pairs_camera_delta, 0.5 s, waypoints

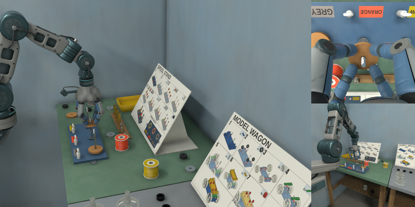R -281 67 1480, 2 92 39, 46 -35 81, 38, tips 0 -28 158, 28 0 158, 0 29 156, -28 0 158. Base. Camera 1544, 0 -92 -39

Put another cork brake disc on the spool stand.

position x=+0 y=+57 z=+24 grip=-15 thumb thumb_x=+0 thumb_y=+11 thumb_z=-5 index index_x=-16 index_y=+0 index_z=-7 middle middle_x=+0 middle_y=-11 middle_z=-4 ring ring_x=+15 ring_y=+0 ring_z=-6
